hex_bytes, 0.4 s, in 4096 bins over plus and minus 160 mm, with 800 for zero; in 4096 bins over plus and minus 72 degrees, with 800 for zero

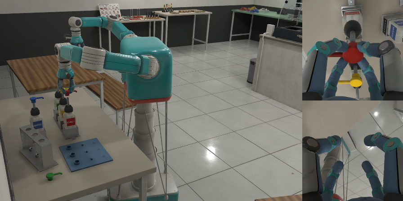R -495 528 2044, 1 100 0, 85 -1 53, 49, tips 0 -31 123, 31 0 123, 0 31 123, -31 0 123. L -419 569 1440, -1 100 0, -35 -1 -94, 24, tips 0 18 122, 17 0 122, 0 -19 123, -20 0 122. Base. Camera 825, 1 39 92, 100 -2 0

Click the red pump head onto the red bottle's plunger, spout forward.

8008008008008008009CD8008008008008008008008008008008008008067FA97A800800800ED880084183484D80084D8007B384D7B380084D800800800
